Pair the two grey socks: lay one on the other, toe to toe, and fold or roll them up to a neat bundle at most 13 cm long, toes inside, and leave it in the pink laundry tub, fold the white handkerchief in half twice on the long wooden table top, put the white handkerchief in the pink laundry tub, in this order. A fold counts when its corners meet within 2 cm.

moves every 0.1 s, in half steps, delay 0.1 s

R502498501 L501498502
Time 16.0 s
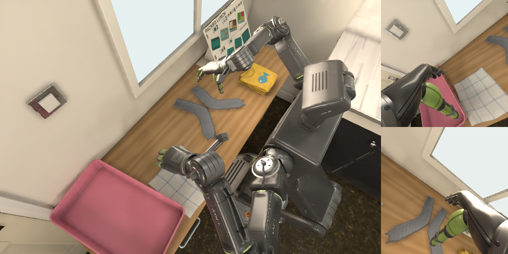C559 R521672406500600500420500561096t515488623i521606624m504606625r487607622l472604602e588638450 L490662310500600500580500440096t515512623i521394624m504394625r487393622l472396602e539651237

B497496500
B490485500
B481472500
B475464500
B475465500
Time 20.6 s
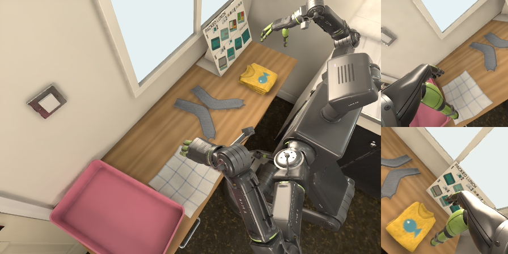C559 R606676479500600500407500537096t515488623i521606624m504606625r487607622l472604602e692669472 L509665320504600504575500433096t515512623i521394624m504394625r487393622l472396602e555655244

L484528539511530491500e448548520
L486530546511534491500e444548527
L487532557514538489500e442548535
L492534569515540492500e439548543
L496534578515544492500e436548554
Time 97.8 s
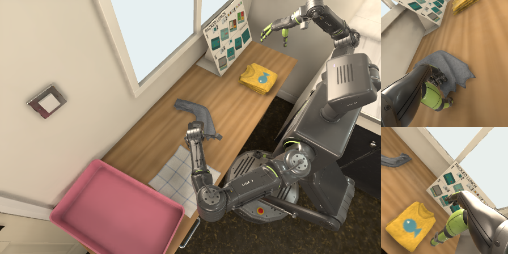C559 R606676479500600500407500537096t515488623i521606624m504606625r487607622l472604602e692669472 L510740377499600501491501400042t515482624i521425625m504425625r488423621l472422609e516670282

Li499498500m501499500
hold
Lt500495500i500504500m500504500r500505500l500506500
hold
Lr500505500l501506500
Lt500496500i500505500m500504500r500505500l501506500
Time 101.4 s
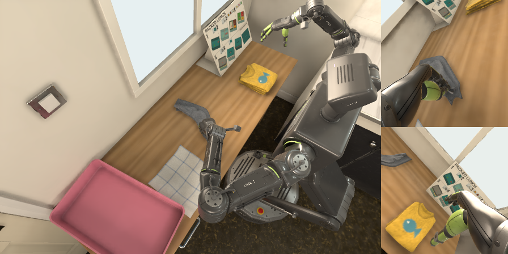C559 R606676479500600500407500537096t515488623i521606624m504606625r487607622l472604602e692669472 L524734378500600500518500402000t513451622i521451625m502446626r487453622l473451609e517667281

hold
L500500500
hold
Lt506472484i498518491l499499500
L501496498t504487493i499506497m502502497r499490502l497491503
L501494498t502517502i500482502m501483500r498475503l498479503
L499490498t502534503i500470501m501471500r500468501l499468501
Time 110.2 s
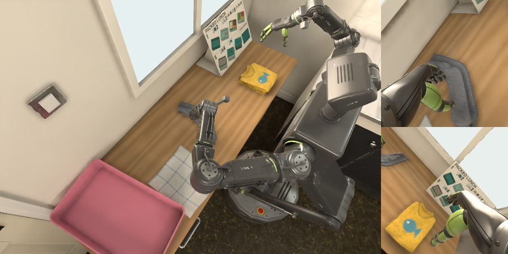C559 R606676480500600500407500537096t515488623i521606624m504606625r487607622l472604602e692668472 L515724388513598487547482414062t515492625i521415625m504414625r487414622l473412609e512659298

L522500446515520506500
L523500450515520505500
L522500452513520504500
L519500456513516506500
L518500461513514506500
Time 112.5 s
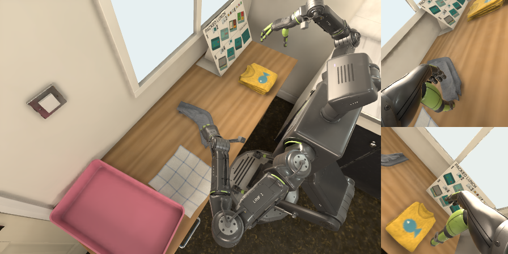C559 R606676479500600500407500537096t515488623i521606624m504606625r487607622l472604602e692668472 L525730368498599511519511402062t515492625i521415625m504414625r487414622l473412609e527671264

L493544502502500501500
L496538501
L498528499
L500514500
Lt500499500
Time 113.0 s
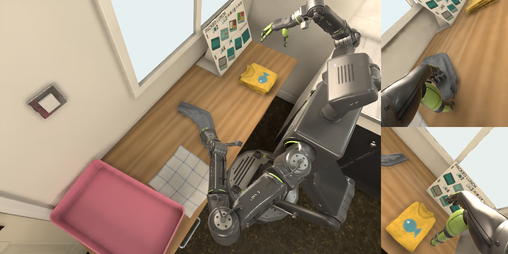C559 R607676479500600500407500537096t515488623i521606624m504606625r487607622l472604602e692668472 L524738368497599511519511402063t515493624i521415625m504414625r487414622l473412609e525673266

L497514497
Lt502499500
Lt502494500i500505500m500505500r500505500l500506500
L497510497t501494500
L497508497i500505500m500505500r500505500l500505500
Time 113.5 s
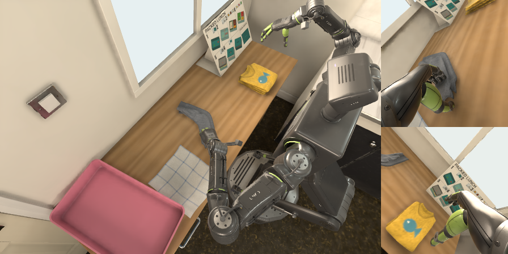C559 R607676479500600500407500537096t515488623i521606624m504606625r487607622l472604602e692668472 L525739368498599510519510402060t514492624i521417625m504417626r487416622l473416609e524673267

L497506497t501494500i500505500m500505499r500505500l500505500
L498506499i500505500m500505500r500505500l500505500
Lt500494500i500505500m500505500r500505500l500505500
Lt501498500i500505500m500504500r500505500l500505500
Li500505500m500505500r500505500l500505500
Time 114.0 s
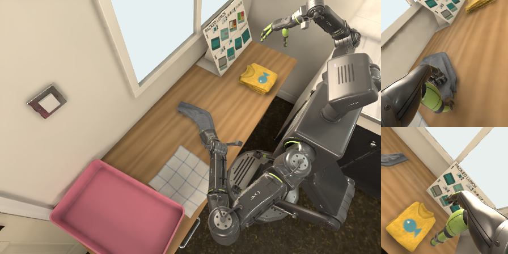C559 R607676479500600500407500537096t515488623i521606624m504606625r487607622l472604602e692668472 L525739368498599510519510402051t514491624i521425625m504425625r487424622l473424609e525673267

Li500505500m500505500r500505500l500505500
Lt501498501i500505500m500505500r500505500l500505500
Li500505500m500505500r500505500l500505500
Li500505500m500505500r500505500l500505500
Li500505500m500505500r500505500l500505500
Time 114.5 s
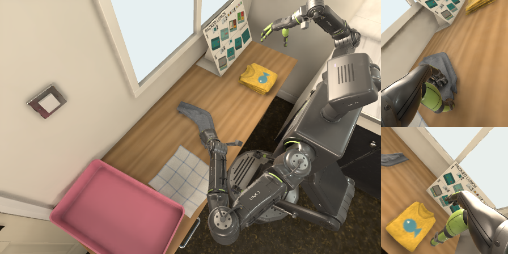C559 R607676479500600500407500537096t515488623i521606624m504606625r487607622l472604602e692668472 L525739368497599510519511402044t514492624i521433625m504432625r487432622l472432609e525673267

Li500505500m500505500r500505500l500505500
Li500505500m500505500r500505500l500505500
Li500505500m500505500r500506500l500505500
Li500505500m500505500r500506500l500505500
Li500505500m500505500r500506500l500505500
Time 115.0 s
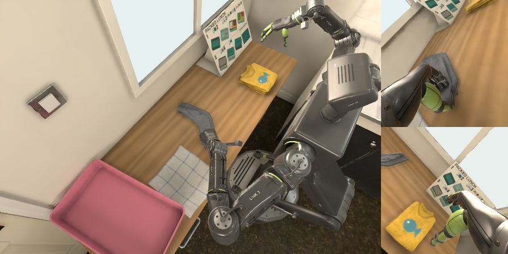C559 R607676479500600500407500537096t515488623i521606624m504606625r487607622l472604602e692668472 L524739368497599510519511402037t514492624i521440626m504440625r487441622l472440609e525673267

L498504499i500506500m500505500r500506500l500505500
L497492503498498499500i500506500m500505500r500506500l500505500e496490507
L493474510494494498500i500506500m500506500r500506500l500505500e489478516
L490456518490492497500i500506499m500506500r500506500l501505500e483476528
L492446521487492496500i500506499m500506500l501504500e480474532
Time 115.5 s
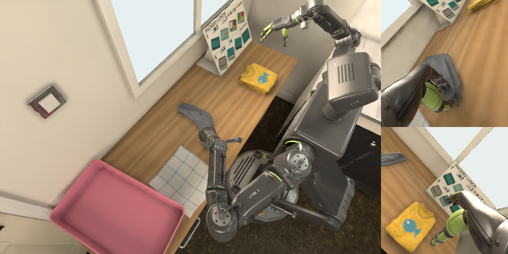C559 R606676479500600500407500537096t515488623i521606624m504606625r487607622l472604602e692668471 L523735370498600507522507403027t515490625i521448626m504448626r487450622l472448609e523671269

L492446519487494496500t500485499i500505498m500502499e482472534
L493452517488494499500t501469495i499511496m500505497e484468533
L497474510t500486500i500496501m500498500r500496500l500496500
L499490502t500493501l500496500
Lt500497501
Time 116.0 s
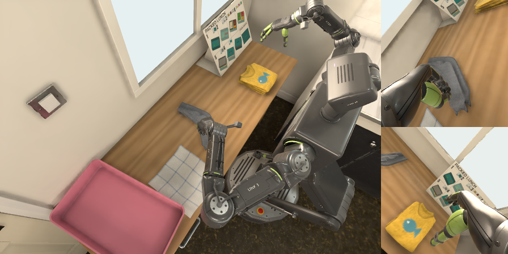C559 R606676480500600500407500537096t515488623i521606624m504606625r487607622l472604602e692668472 L522725374500600497527497404001t515470623i521455624m504452625r487451622l473449609e519664276

Lt500493500
L501500498t500499500i500491501m500488500r501492500l500492500
L503504497502502499500t500513500i500480501m500481500r500477500l499481500
L504506493504502499500t500526500i500467500m500469500r499470500l500471500
L503508488506504502500m500478500r500479500l500476500
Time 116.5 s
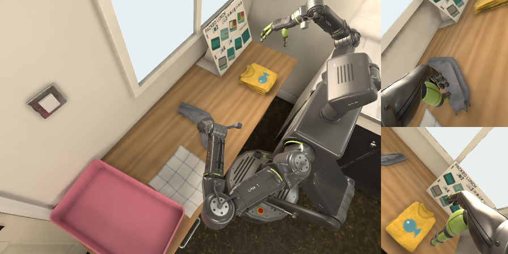C559 R606676479500600500407500537096t515488623i521606624m504606625r487607622l472604602e692668472 L522725373501600499526499403022t515473624i521437626m504436625r487434622l472434610e519665276

L503508488506504502500m500485500r501489499l501486499
L503508490504502501500r501494499l500494499
L503510490504502501500
L505512491506504502500
L505512491506504502500
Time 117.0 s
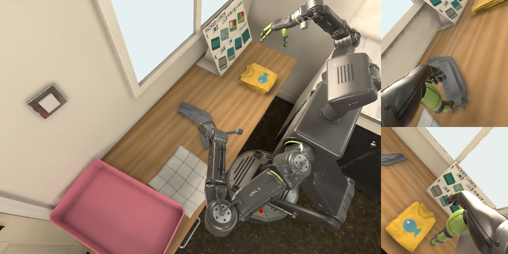C559 R606676479500600500407500537096t515488623i521606624m504606625r487607622l472604602e692668472 L523728371499600503523503403060t515491624i521416625m504416626r488415621l472413609e522668271

L503512490
L502512492504502501500
L502512492506504500500
L502512492
L502512494502502501500
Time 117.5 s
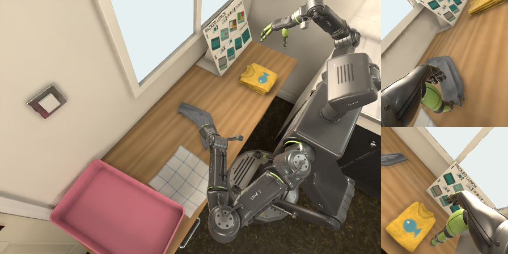C559 R606676479500600500407500537096t515488623i521606624m504606625r487607622l472604602e692668472 L524731369499600508520508402061t515491624i521416625m504416626r488415621l472413609e524670267

L501514496
L501514498502500501500
L501512498
L501512498
L501512498
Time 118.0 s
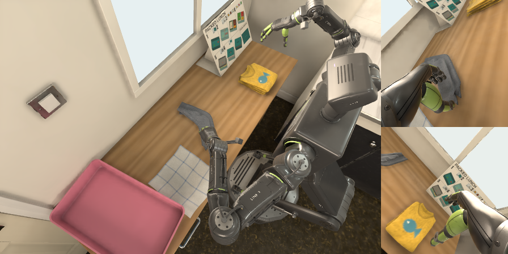C559 R606676479500600500407500537096t515488623i521606624m504606625r487607622l472604602e692668472 L524735368498600509519509402061t515491624i521416625m504416626r488415621l472413609e525672266

L500512500
L500510500
L500508500
L498506499
L498508499
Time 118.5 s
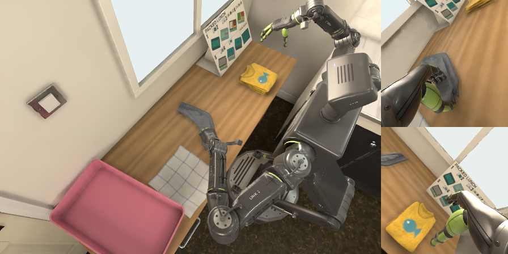C559 R606676479500600500407500537096t515488623i521606624m504606625r487607622l472604602e692668472 L524738368498600509519509402061t515491624i521416625m504416626r488415621l472413609e525673267

L500508500
hold
hold
Lt501499501
L499504498502500501500
hold
